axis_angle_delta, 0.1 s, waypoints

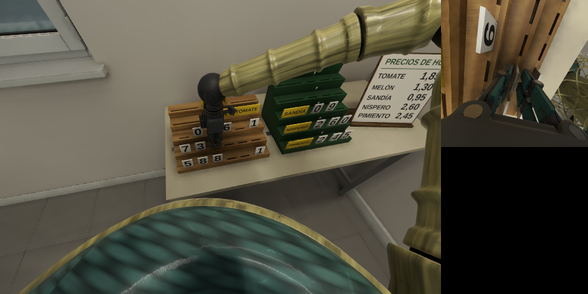R 505 172 98, 0 0 -100, -87 -50 0, 20. Base. Head 18 53. Camera 121 23 601, 57 19 -80, 31 -95 0

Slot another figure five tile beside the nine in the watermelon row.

position: 0.0 0.0 0.0; rotation: 0.29 -0.95 0.06 0.3; gripper: 0.0
base: 0.0 0.0 0.1
head: 0.6 -0.9
